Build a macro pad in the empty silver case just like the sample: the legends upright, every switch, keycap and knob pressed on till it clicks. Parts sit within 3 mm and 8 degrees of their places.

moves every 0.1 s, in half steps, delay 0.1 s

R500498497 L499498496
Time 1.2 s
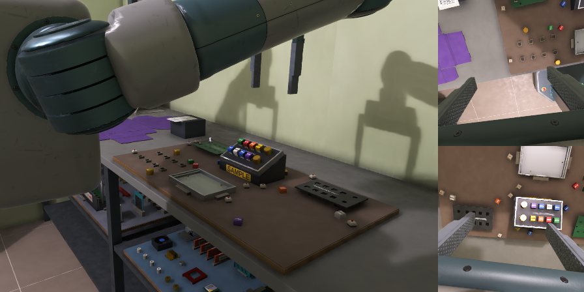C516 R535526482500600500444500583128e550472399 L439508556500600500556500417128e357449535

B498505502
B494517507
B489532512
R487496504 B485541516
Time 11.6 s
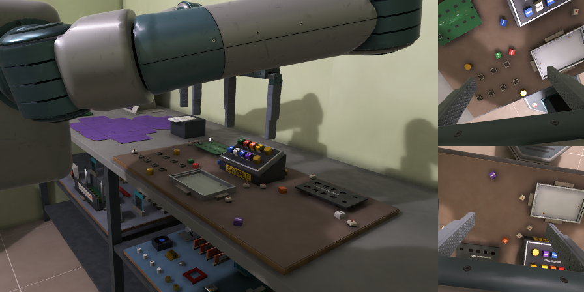C516 R518547453500600500439500580128e549486375 L479547519500600499533499406128e409497564

hold
L501500513501488499460
L504500529501476499460
L509504551501458499463
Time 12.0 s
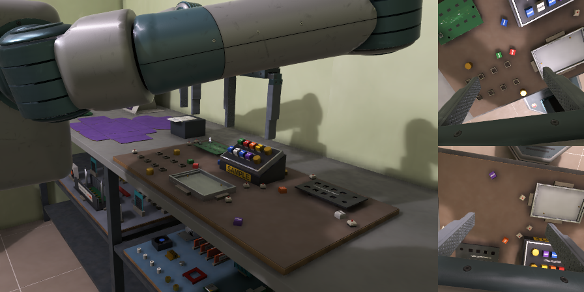C516 R518547453500600500439500580128e549486375 L479547520500600500538500408088e409497565

L513510571500440500500
L516522596500420500500
L520534611500404500500
L519546620500394500500e478520509
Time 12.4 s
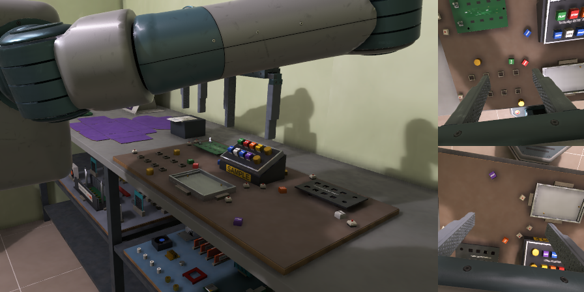C516 R518547453500600500439500580128e549486375 L482551535500600500573500432076e405499566

L521554621501390499500
L521562619501390499500
L520568614503390500500
L519572607503394500500
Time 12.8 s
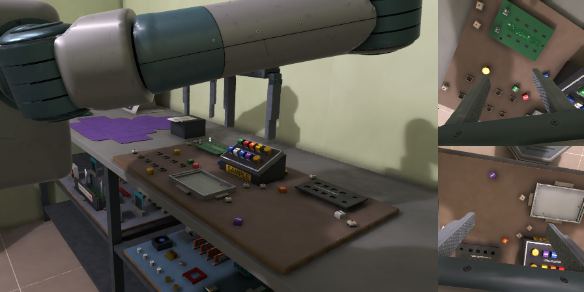C516 R518547453500600500439500580128e549486375 L486561556500600499599500490076e402504567

L518572600501400499500
L514566584503412497500e511528498
L511558569501426499500
L510544550503444500500
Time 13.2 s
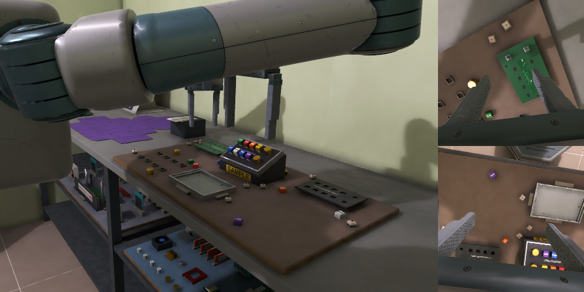C516 R518547454500600500439500580128e549486375 L489573571500600499590501543076e403509567

L508532536501458499500
L503522521501472499500
L501512513501482499500
L500504506
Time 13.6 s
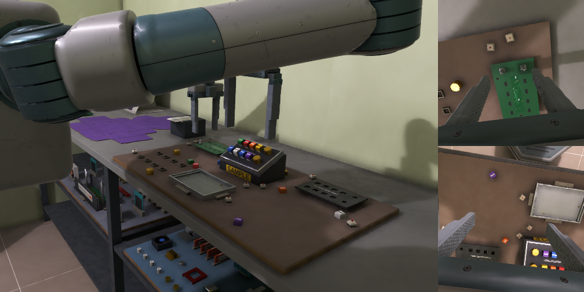C516 R518547454500600500439500580128e549486375 L490578576500600499580501560076e405511567

hold
hold
hold
L500512497
L501524499
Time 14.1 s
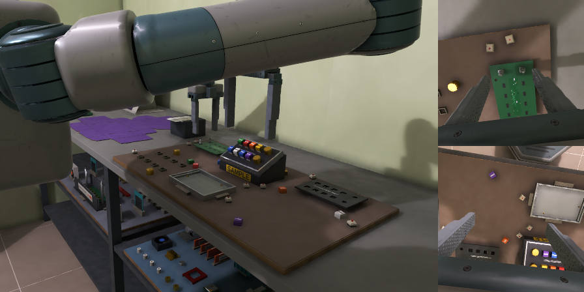C516 R518547453500600500439500580128e549486375 L490579577500600500579500561076e405512566

L501536499
L500538500
L499534499501502499500
L499526499501502499490
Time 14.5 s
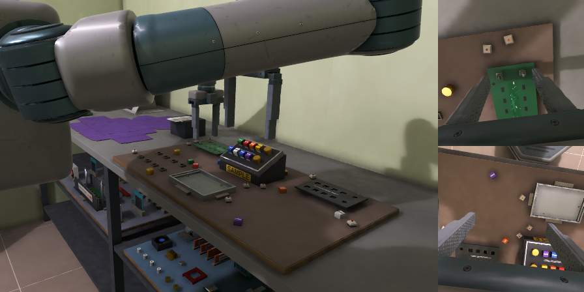C516 R518547454500600500439500580128e549486375 L490585577500600500579500561076e405515566

L499516499
L499510499
hold
hold
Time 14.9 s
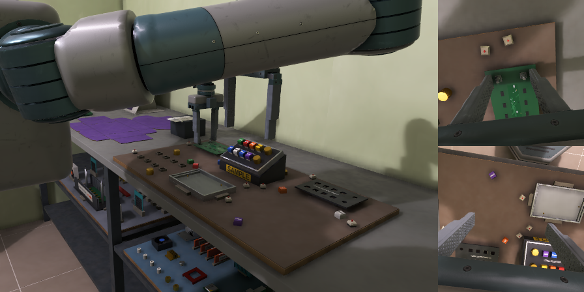C516 R518547453500600500439500580128e549486375 L490588577500600500579500561066e405517566

hold
R511500501501508499488e500498497 L499498499500500500493
R528502504501520499500e500498497 L499498499500500500488
R551504508501536499500
R569510513500550500500 L500498497500500500490
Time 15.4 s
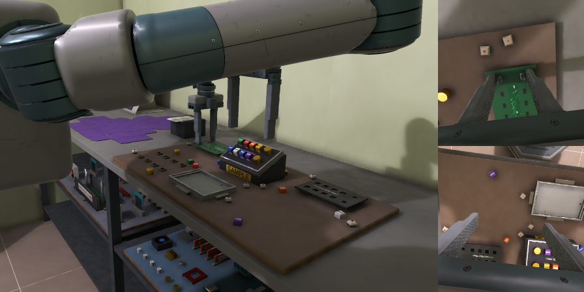C516 R521548454500600500445500583116e549485374 L490588577500600500579500561055e405516566

R592522519500566500500 L499498499500500500490
R609534523500578500500 L499496499500500500490
R618546523501586499500 L499482499
R619554525501590499500e504526513 L497466494
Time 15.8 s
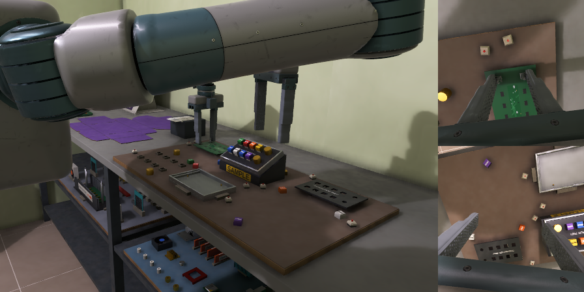C516 R536552458499600499481500598116e550489374 L490588577500600500579500561054e405516566

R615562523501592499500 L489448475500506500500
R612568523501592499500 L477442448500518500500
R605570521500588497500 L472446415500546500500e483474508
R595572519500584497500 L476454390500576500500e486476505
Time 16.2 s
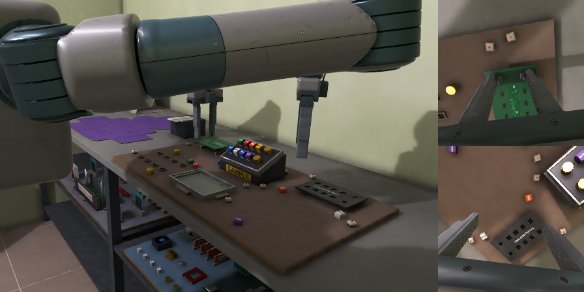C516 R556563462499600500534501594116e550494378 L488580572501600501583499556054e402512567

R581566515502574496500 L482466376499600501500e503480500
R566560513502562496500 L488474371500612503500
R549546510503548497500 L495482369498618504500
R536534508501534499500 L500486368499620501500
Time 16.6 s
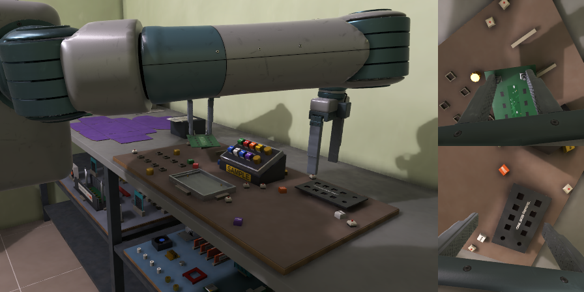C516 R570574465499600500570501571116e551500382 L486575552501600501600499502054e402509567

R522520504501522499500 L504490370499622501500
R513512502500514497500 L505494371499620501500
L509496373499620501500e566496475
L514498372499620501500
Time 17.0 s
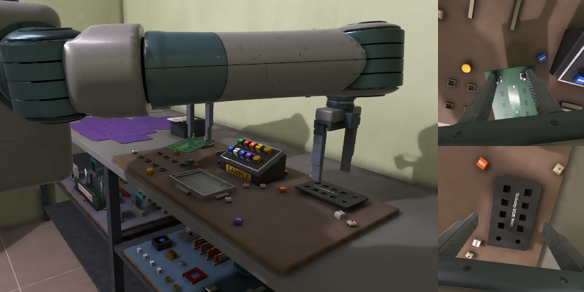C516 R574578466500600500579500561116e551502384 L487573530501600501577500436054e410510565

R499500499 L518500373499620501500
L521502374499618501500
L523504377500618500500
L527506378500618500500
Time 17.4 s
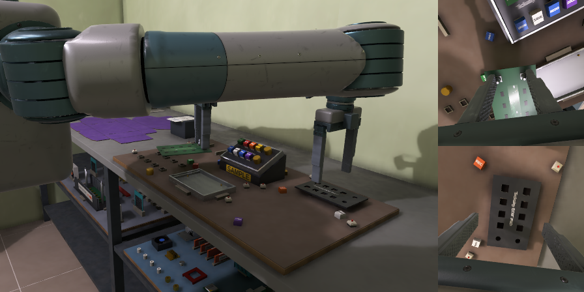C516 R574578466500600500579500561116e551502384 L490574509500600500517500401054e424510558

L531506383500614500500e588504442
L534508391500608500500e585502442
L534508407500594500500
L532510425500580500500
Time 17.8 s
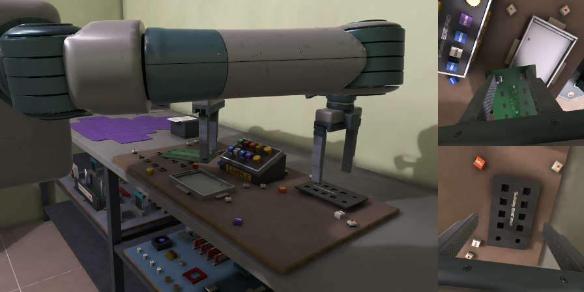C516 R574578466501600500579499561116e551502384 L496575489500600501452501412054e438510549

R499494501 L528504445499562499500
L522502459499546499500
L514502474499530499500
L508500485500518500500
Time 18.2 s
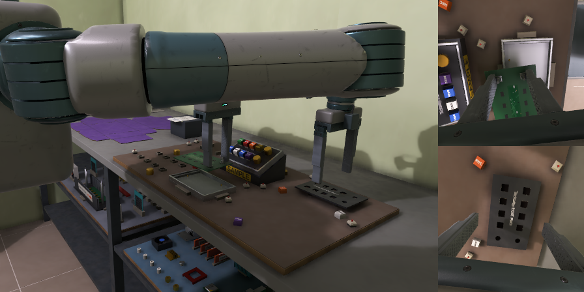C516 R574578466500600500579499561116e551502384 L501576480500600500424500435054e445511543

hold
hold
hold
L497498500
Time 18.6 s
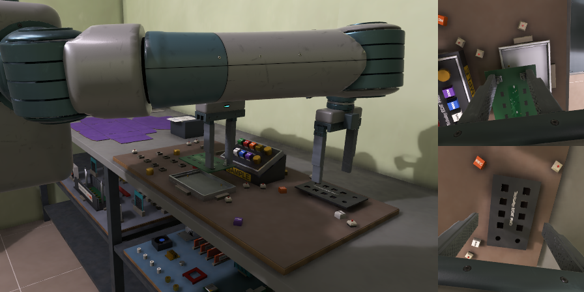C516 R574578466500600500579499561116e551502384 L502577479500600500421500439054e446511542

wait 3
L497498503
hold
hold
L497498500
hold
R497500500 L497498497
R499514501 L494502487
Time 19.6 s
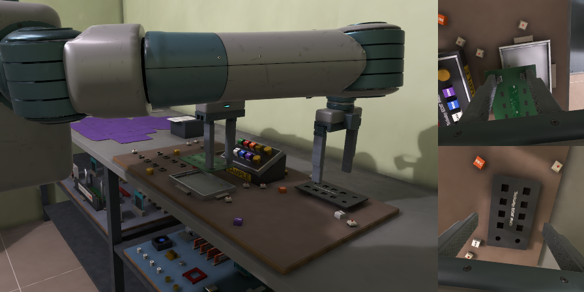C516 R574578466500600500579499561116e551502384 L502577479500600500421500439054e446511542

R499530501 L489510475
R500542500 L485520462
R500546500500500500500 L484526455
R499540499 L485528457
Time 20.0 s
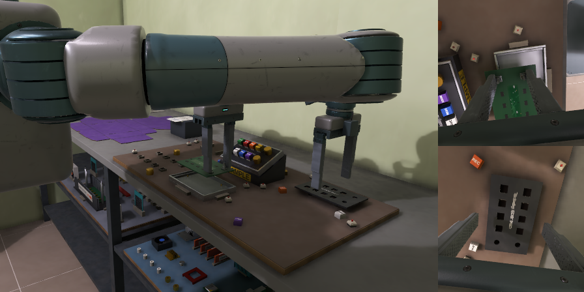C516 R575585466500600500579500561116e551505384 L500580473500600500421500439054e448513540

R497532500500500500488 L488528465
R496520501 L491524478
R496512501 L492522488
L494520497
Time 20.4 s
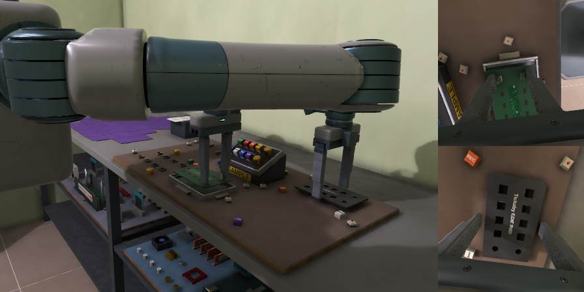C516 R574590466500600500579500561104e551508385 L499584469500600500421500439054e450516538

R497500500 L496520498
L497518500
L497516500
L497512500
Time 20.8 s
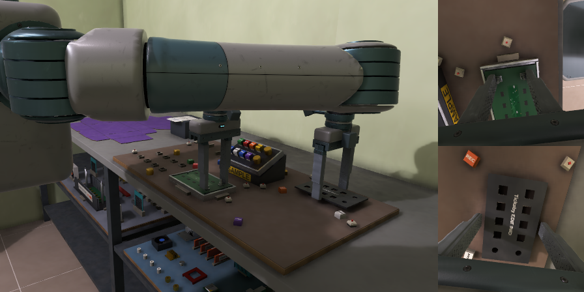C516 R574590466500600500579500561104e551508385 L499588469500600500421500439054e450519538

L497508500
L499504501
L499502501
hold
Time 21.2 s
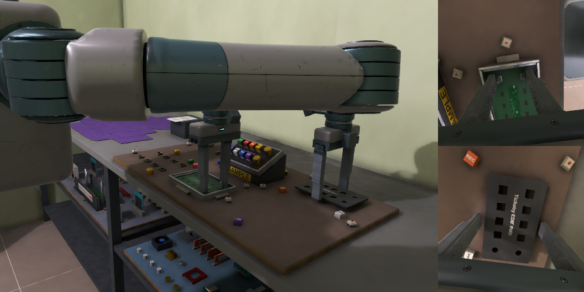C516 R574590466500600500579500561104e551508385 L499589469500600500421500439054e450520537

hold
L497498500500500500500
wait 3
R497496500500500500495 L497498500500500500510
L497498500500500500508
R500498500
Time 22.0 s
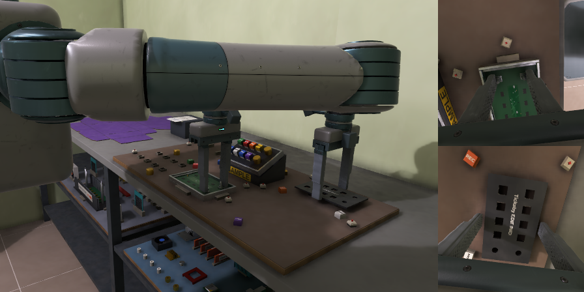C516 R574590466500600500579500561099e551508385 L499589468499600500421500439064e450520537

hold
R499498501500500500495 L499494501
L499480501
R497496500500500500492 L491468508501500499500
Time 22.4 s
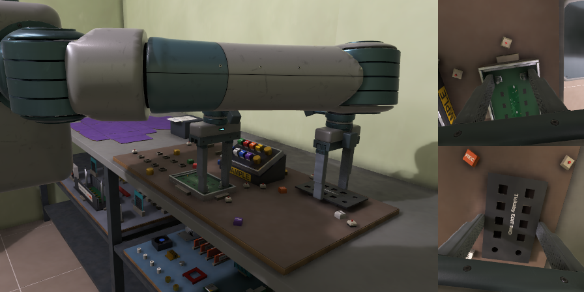C516 R575590466500600500579500561095e551508385 L499589469499600500421500439062e450519537

L474458528
R497492500500500500490 L452458554500502500500
R496478501 L429462583500504500500
R492456500 L411468602500506500500
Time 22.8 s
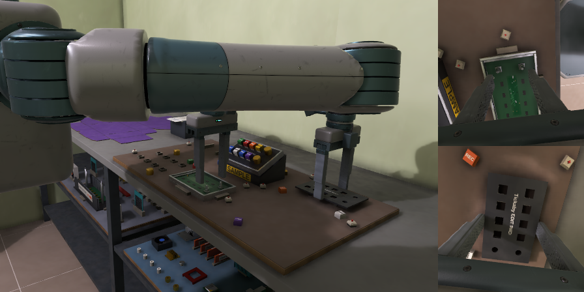C516 R575590466500600500579500561094e551508385 L494582474500600501420500439062e443515545

R481434493 L402478613500508500500
R461416490 L399484615500508500470
R430404488 L399490615500508500500e360492578
R401406495 L399494615501508501500e355490572
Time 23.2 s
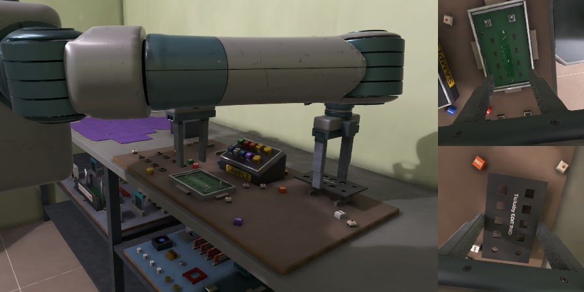C516 R571579465500600500579500561094e551501381 L478579493501600500418501443036e421513560

R377418504 L399496615500508503500
R362438514e494464514 L399500615500508503500
R354454527 L402498615501508501500
R351472535 L401502617501508501500
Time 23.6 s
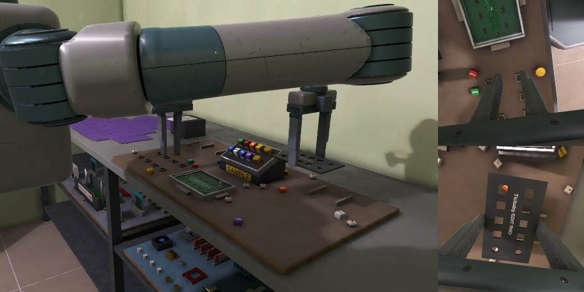C516 R551566466501600501579499561094e550494381 L462578513500600500415500447032e394512569

R349490542 L399506615501508501500
R352502548 L402508613500508500500
R356514555 L407508609500508500500
R362524560e474502602 L414508599501508501500
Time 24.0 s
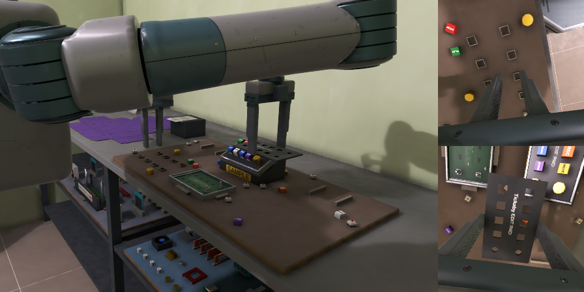C516 R526564473501600500579500561094e548492393 L445579532501600500413500451032e366512571

R374534563 L425508587
R389538562 L438508569501504501500
R411540559 L455506552503504500500
R432538550 L468504537
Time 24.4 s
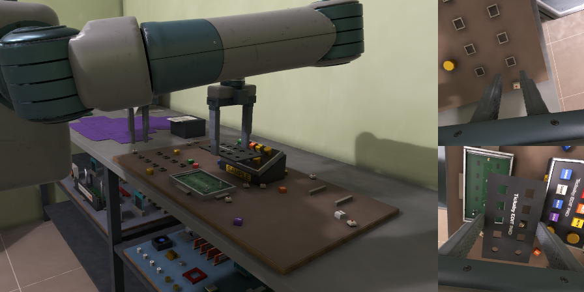C516 R505570484500600499579500561094e542494411 L432581547500600500411500454032e349512569

R453532540 L479502522
R469524528 L487500512
R481516517 L494498503500500500500
R490510509 L497498500
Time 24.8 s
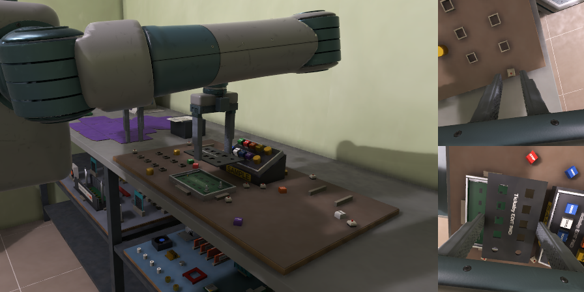C516 R497575492500600500579500561094e539497419 L429582552500600501410500455032e346512568

hold
hold
R499498499
hold
hold
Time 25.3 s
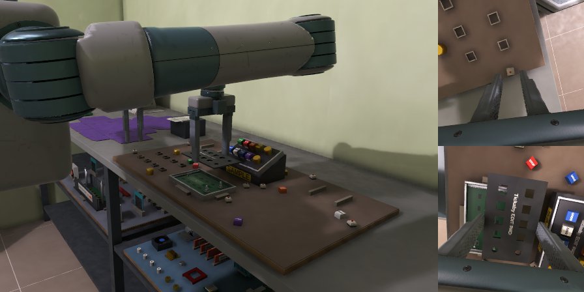C516 R496577493500600500579500561094e538497420 L429582552500600500411500455032e345513568

hold
hold
R500496497 L502496496
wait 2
R502498496 L502498496
hold
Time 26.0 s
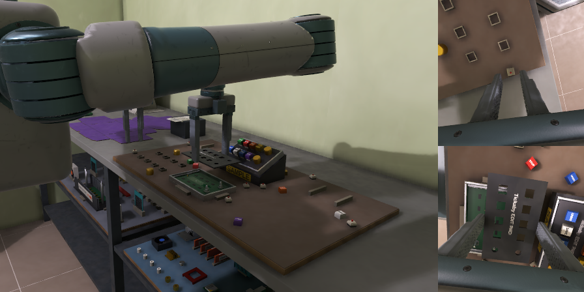C516 R496576493500600500579500561094e538497420 L429582552500600500411500455032e346513568

hold
hold
R492502483 L499510499
R483510467 L499524499500498500500
R476520449 L499536499
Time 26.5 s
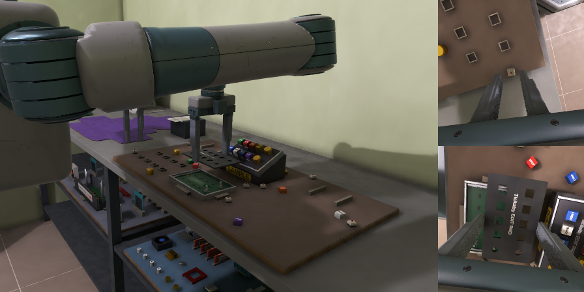C516 R496577491500600500579500561094e539498418 L429583552500600500411500455032e346513568

R473528441 L500538497e508508500
R474530445 L500532497
R480530454 L499524499500498500490
R486528470 L499518499
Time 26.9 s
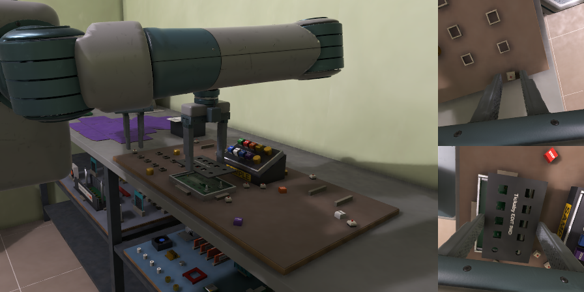C516 R492581483500600500579500561094e541500415 L429589551500600500411500454032e346514568

R492524483
R496520493 L500504497
R497518494
R499514496
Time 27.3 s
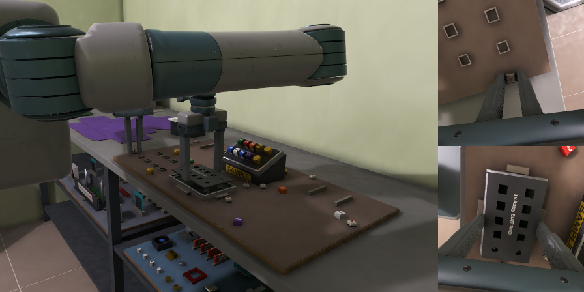C516 R490586480500600500579500561094e542503414 L429591552500600500411500454022e346515568

R500512497
R500508497
R499506499
R499504499
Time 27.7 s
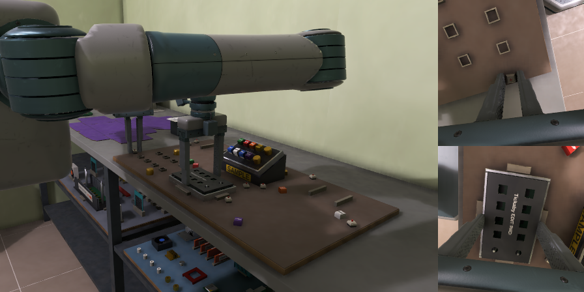C516 R490588480500600500579500561094e542504414 L429591552500600500411500454022e346515568

hold
hold
R500502497500500500510 L500498497500500500496
R500502497500500500508
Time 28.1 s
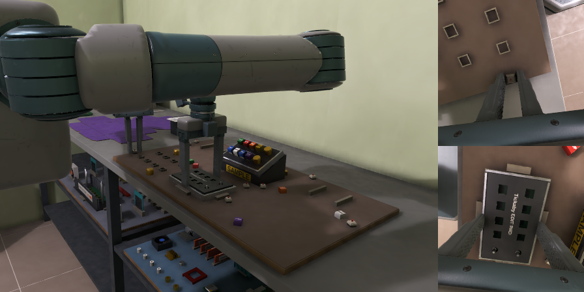C516 R490589480500600500579500561103e542504414 L429591552500600500411500454018e346515568

hold
hold
R500494497 L500498500501500499497
R500482497
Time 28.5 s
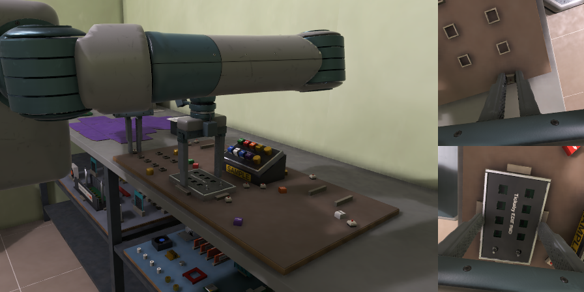C516 R490588480500600500579500561102e542504414 L429591552500600500411500454015e346515568

R506464492500502500500 L499498499500500500495
R516444485501506499500e507460478
R541438477501518499500e513454458 L499490496501500501492
R572438470500532500500 L500474497501500501493
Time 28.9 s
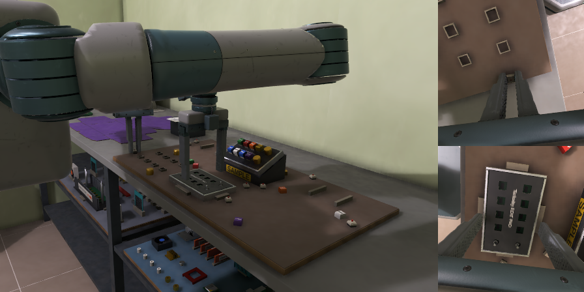C516 R493581478500600500582499558102e543499411 L429591552500600500411500454015e346515568

R599452470500546500500 L506454489500500500493
R617472475500552500500 L517436477500500500500
R620492483500552500460 L535430452500498500500
R618508493500550500460 L556432422500496500500e590478516
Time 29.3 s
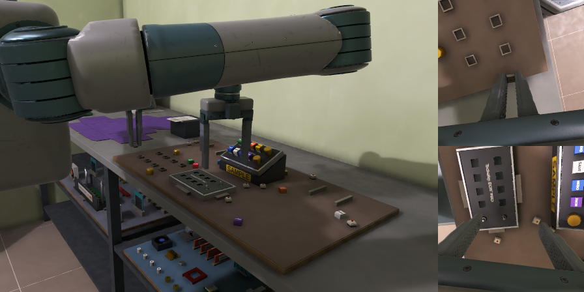C516 R511575474500600500594500533088e547496398 L432582548500600500412500453014e349513569

R606518501500546500460 L575442398500492500500e621478518
R592524506500540500470 L585454383500492500500e647480513
R570526512501532499500 L587468376500490500500e658486505
R550522511501524499500 L589478374500490500500
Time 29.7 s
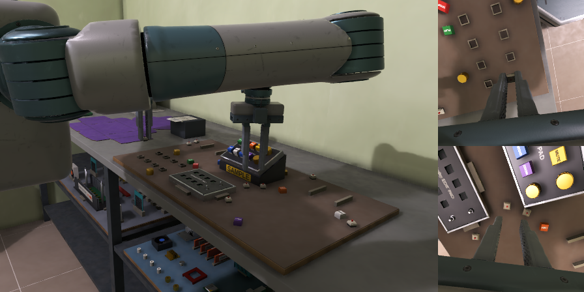C516 R527579476499600500600501509032e548499394 L445574531500600501414501449014e371509572

R533516510501516499500 L589486374499490501500
R519510507501510499500 L591492374499490499500
L590498376499490499500
R503502500 L585504380499492499500
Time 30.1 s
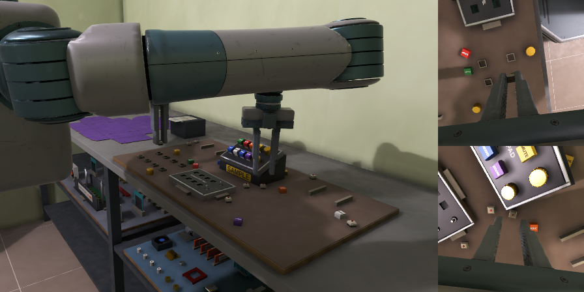C516 R532582477499600500600501501032e548501394 L461573510500600501417500444014e400509568

L578506392499492499500e636502450
L567508407499492499500
L552508426
L538508444499496499500
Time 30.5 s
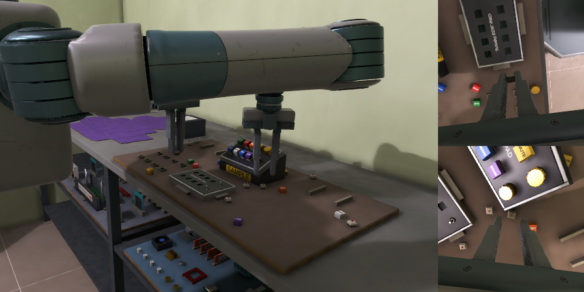C516 R532582477500600501600500501032e548501394 L473574493500600501420500440014e422509560

L526506460
L515504475
L509502486500498500500
L503500494
